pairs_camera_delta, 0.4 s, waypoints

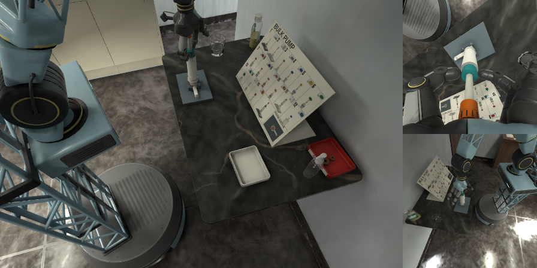R -45 -335 948, 5 55 83, 34 -79 51, 38, tips 0 -32 158, 30 125 157, 0 29 159, -30 124 158. Camera 1551, -4 -55 -83

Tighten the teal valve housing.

position x=+0 y=+1 z=+0 rotation rx=-1.8 ry=-25.3 rz=-37.6 grip=+1 thumb thumb_x=+0 thumb_y=+0 thumb_z=+0 index index_x=+0 index_y=+0 index_z=+0 middle middle_x=+0 middle_y=+0 middle_z=+0 ring ring_x=+0 ring_y=+1 ring_z=-1
